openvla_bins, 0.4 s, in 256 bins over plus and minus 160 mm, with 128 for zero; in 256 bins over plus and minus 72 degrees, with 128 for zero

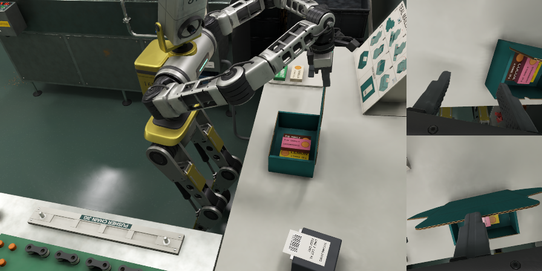R 378 -163 1169, 29 71 64, -27 70 -66, 0. L 409 -243 1437, 3 88 48, -29 46 -84, 64. Base. Camera 1072, -11 -70 -70

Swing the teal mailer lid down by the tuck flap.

129 128 130 128 128 128 0 129 127 127 128 128 128 148 128 128 128
